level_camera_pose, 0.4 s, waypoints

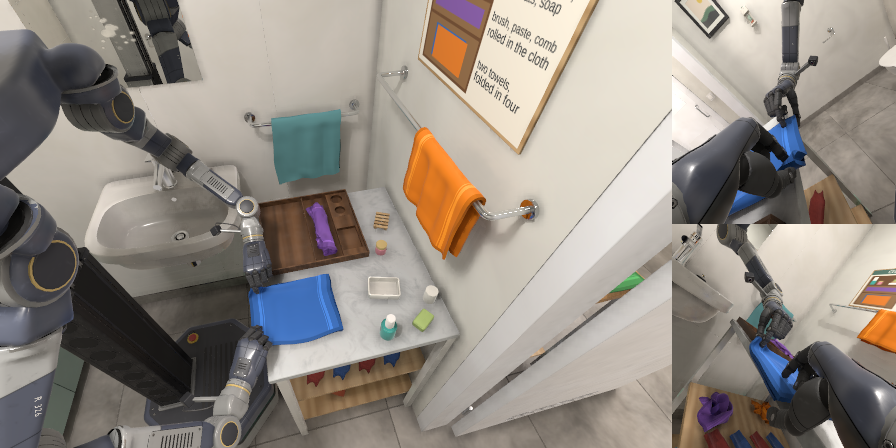R -217 846 344, 14 71 69, 14 -71 69, 28, tips 15 17 124, 15 76 126, 6 44 74, -10 40 66, -21 39 59. L -240 823 492, 9 93 -36, -22 37 90, 0, tips 17 -38 124, 16 -56 125, 7 -45 63, -10 -43 56, -22 -42 51. Base. Camera 850, -1 74 67, 100 1 0
R446711336514571569514429569028t500500500i500500500m500500500r500500500l500500500 L440706373509593464478537590000t500500500i500500500m500500500r500500500l500500500 B500500500

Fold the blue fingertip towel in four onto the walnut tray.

R446711336514571569515430570020t500505500i500494500 L440706373508593464478537590000t499490497i502511496m500500502r500500501
